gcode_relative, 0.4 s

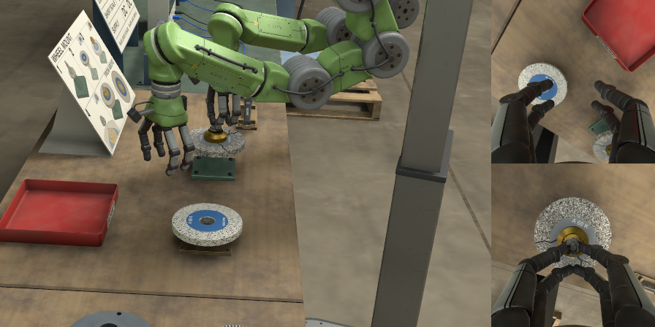R 376 75 133, 0 0 -100, 65 -76 0, 15, tips 18 -15 147, 18 16 147, -18 6 143, -18 -6 143. L 397 392 171, 0 0 -100, 85 -52 0, 62, tips 18 39 147, 18 -39 147, -18 -39 147, -18 39 147. Base. Camera -144 1710 895, 24 -86 -45, -95 -29 6

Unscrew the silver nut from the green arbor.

T1 G91 G1 X0.4 Y0.1 Z0.0 A0.0 B0.1 C-0.2 S15.9
T1 M100 (thumb) 0.0 -13.3 5.1
T1 M100 (index) 0.0 19.7 7.9
T1 M100 (middle) 0.0 7.0 2.9
T1 M100 (ring) 0.0 -6.8 2.8
T2 G91 G1 X0.0 Y0.0 Z0.0 A0.0 B0.0 C0.0 S62.2
